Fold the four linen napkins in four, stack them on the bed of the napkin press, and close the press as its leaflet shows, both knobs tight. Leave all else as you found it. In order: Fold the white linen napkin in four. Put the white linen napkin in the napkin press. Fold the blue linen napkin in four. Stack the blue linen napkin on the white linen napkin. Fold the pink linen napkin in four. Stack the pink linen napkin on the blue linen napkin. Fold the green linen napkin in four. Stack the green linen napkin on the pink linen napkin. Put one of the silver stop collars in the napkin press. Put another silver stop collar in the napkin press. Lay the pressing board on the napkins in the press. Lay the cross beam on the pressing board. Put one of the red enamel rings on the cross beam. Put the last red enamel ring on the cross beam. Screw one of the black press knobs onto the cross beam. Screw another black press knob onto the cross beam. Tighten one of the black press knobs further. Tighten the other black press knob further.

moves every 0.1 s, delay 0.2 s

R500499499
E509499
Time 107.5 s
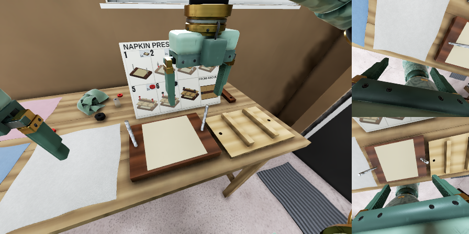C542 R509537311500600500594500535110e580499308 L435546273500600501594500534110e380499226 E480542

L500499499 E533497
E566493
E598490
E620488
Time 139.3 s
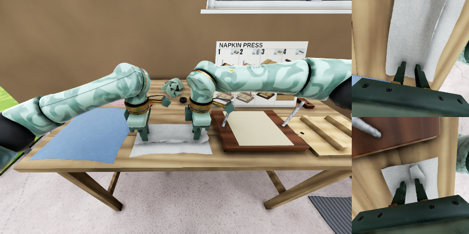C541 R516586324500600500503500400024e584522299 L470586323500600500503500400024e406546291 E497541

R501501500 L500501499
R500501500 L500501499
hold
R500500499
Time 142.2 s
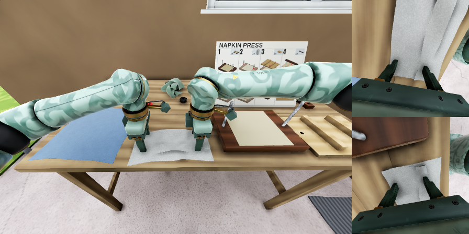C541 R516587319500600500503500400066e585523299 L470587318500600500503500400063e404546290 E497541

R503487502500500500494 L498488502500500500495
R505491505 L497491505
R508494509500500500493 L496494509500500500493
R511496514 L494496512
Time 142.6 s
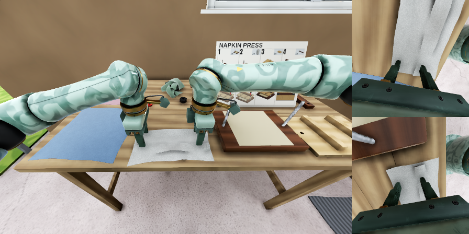C541 R517582320500600500503500400051e586520298 L469582319500600500503500400051e404543290 E497541

R512497516500500500496 L493497514500500501496
R511498515 L493498514
R508499511 L495499510
R505500506 L497500505
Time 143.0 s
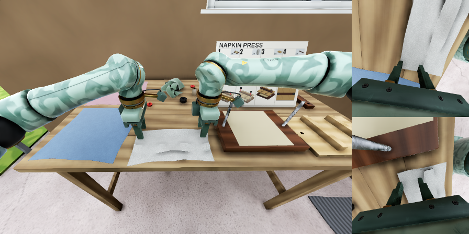C541 R522581327500600500503500400040e588519297 L466581325500600500503500400040e404542290 E497541

hold
hold
hold
R499502500500500500497 L500503500500500500497
R499506501500500500494 L500506501500500500493
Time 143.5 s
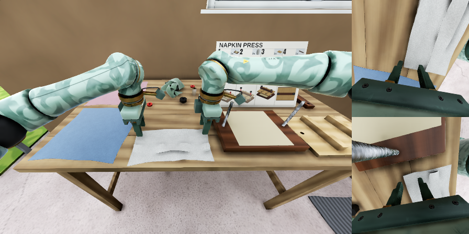C541 R524581328500600500503500400040e589519296 L465581326500600500503500400040e404542291 E497541

R499508501 L500507502
R499507501500500500496 L500507501500500500490
R499507501 L500507501
R499506502 L500506501
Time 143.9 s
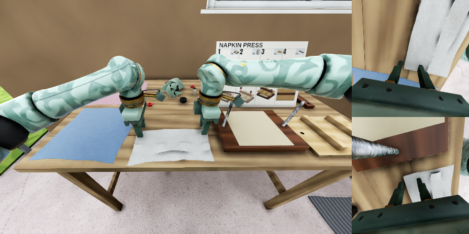C541 R523584329500600500503500400030e588521297 L465584327500600500503500400040e404544290 E497541

R499504501 L501504500
hold
L500499499
hold
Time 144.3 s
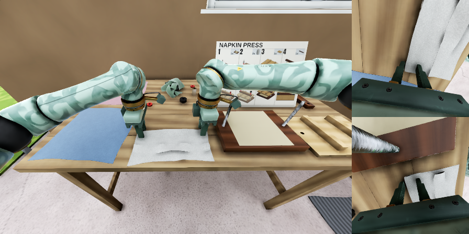C541 R523586330500600500503500400030e587522298 L465586327500600499503499400030e405546290 E497541

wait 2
L500500500
R500501500 L500501500
R500502500 L500502499
R500503499 L500503499
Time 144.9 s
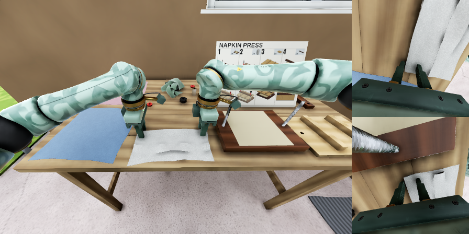C541 R523586330500600500503500400030e587523298 L465587328500600500503500400030e405546290 E497541

R500502499 L500502499
R501502499 L500502499
R501503499 L500503500
R500503500
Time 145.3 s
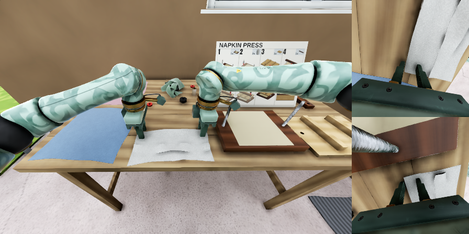C541 R523587330500600500503500400030e588523298 L465587327500600500503500400030e405547290 E497541

R500503500
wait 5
R500503500500500500494 L500502499501500499494
hold
R500502500 L500502500500500500500
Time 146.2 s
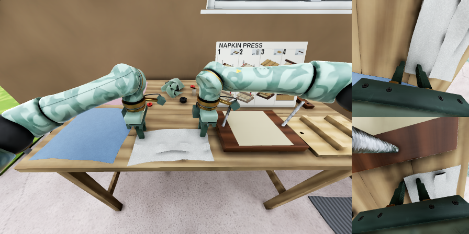C541 R523587330500600500503500400030e587523298 L465587328500600500503500400030e404547290 E497541

L500503500
hold
R500503500 L500502500
R500503500501500500494 L500502500500500500494
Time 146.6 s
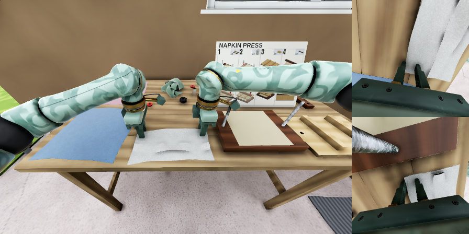C541 R523587330500600499503499400024e587523298 L465587328500600500503500400024e404547291 E497541

hold
R500503500500500500500 L500503500
hold
R500502500500500500493 L500502500500500500493
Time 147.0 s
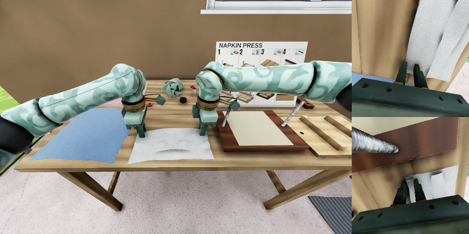C541 R523587330500600500503500400019e587523298 L465587328500600500503500400018e405547291 E497541

hold
R501503500 L500503500
hold
R500503500500500500494 L500503500500500500494
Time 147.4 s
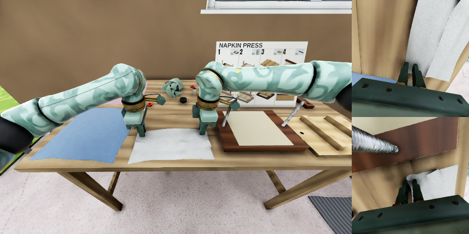C541 R523587330500600500503500400012e587523298 L465587328500600500503500400012e405547291 E497541

R500503500500500500494 L500503500500500500494
R500503500500500500495 L500502500500500500495
L500503500
hold
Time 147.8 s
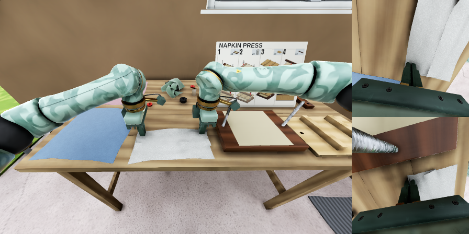C541 R523587330500600500503500400002e587523298 L465587328500600500503500400002e405547291 E497541

hold
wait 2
L500497500
L499494500500500500512
L499492500
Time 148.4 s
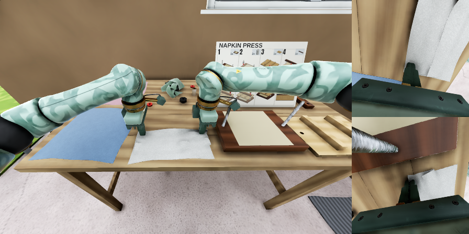C541 R523587330500600500502500400002e587523298 L465587328500600500503500400000e405546291 E497541

L500493500500500500522
R501502500 L500496499
hold
hold
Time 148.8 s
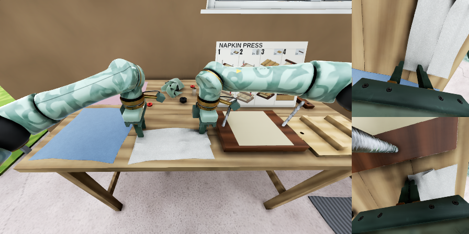C541 R523587330500600500503500400002e587523298 L465584328500600500503500400034e404545291 E497541

L500499500500500500518
hold
L500501500
L500503499
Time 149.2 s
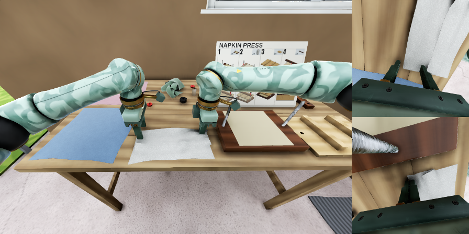C541 R523587330500600500503500400002e588523298 L465584327500600500503500400052e404544291 E497541

L500505499
L500506500
L500505500
hold
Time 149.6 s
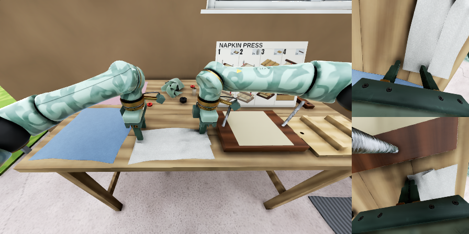C541 R523587330500600500503500400002e588523298 L465586327500600500503500400052e404546290 E497541

hold
hold
L501501500
L501502500
L500503499
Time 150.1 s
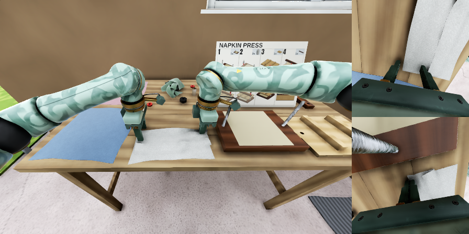C541 R523587330500600500503500400002e588523298 L465587327500600500503500400052e404546290 E497541

L500503499
L500504500
hold
L500503499
L500503499500500500500
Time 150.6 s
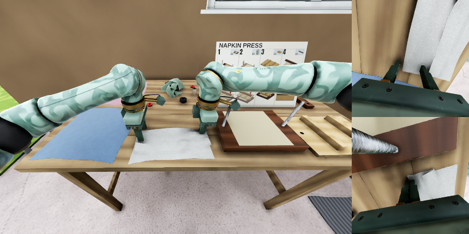C541 R523587330500600500503500400002e588523298 L465587328500600500503500400052e404547290 E497541

hold
hold
L500503500500500500492
hold
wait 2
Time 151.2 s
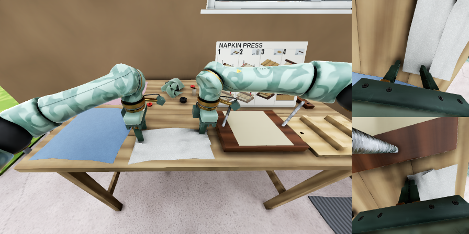C541 R523587330500600500503500400002e588523298 L465587327500600499502499400044e404547291 E497541

L500503500501500500491
hold
hold
hold
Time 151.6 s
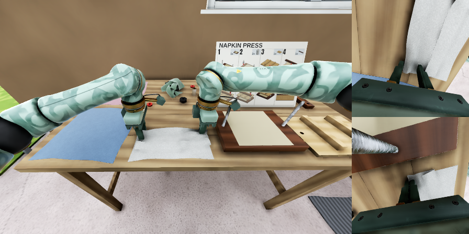C541 R523587330500600500503500400002e588523298 L465587327500600500502500400036e404547290 E497541

L500503500500500500492
hold
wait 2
L499503500500500500490
L499503500500500500490
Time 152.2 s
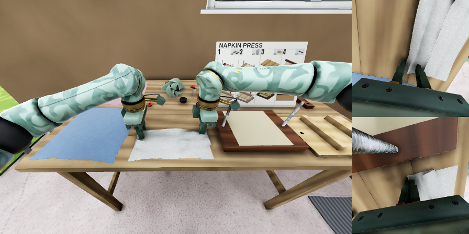C541 R523587330500600500503500400002e588523298 L465587327500600499502499400028e404547290 E497541

hold
hold
L499504500500500501493
L499503500
hold
